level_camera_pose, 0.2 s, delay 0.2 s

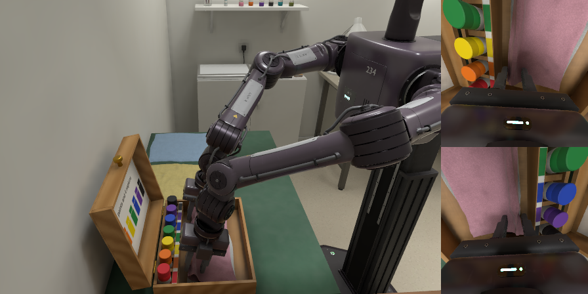R -71 646 699, -25 97 -1, -97 -25 -5, 30. L -61 645 518, -26 97 -1, 96 26 6, 30. Base. Camera 681, 0 50 87, 100 -1 0
R482661425475597499403475495030 L485661380474597499596526506030 B500500500

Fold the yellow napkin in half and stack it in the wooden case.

R482655425 L485655380474597498596526505030
